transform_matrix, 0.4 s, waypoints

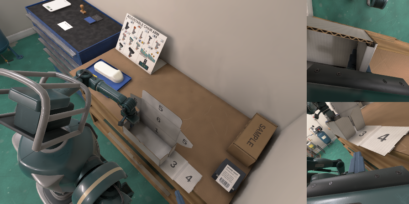R 304 -401 821, 47 84 -27, 82 -53 -22, 0. L 397 52 827, 0 0 -100, -1 100 0, 9. Base. Camera 43 -411 1845, 46 38 -80, 70 -71 5
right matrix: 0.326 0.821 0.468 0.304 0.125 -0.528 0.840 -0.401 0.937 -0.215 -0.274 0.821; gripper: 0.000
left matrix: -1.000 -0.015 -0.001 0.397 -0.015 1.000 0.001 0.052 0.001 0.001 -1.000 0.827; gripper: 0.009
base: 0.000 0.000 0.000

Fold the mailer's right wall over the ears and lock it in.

right matrix: 0.375 0.721 0.583 0.354 0.000 -0.629 0.778 -0.394 0.927 -0.292 -0.235 0.777
left matrix: -1.000 -0.019 0.002 0.397 -0.019 1.000 0.006 0.051 -0.002 0.006 -1.000 0.827; gripper: 0.000
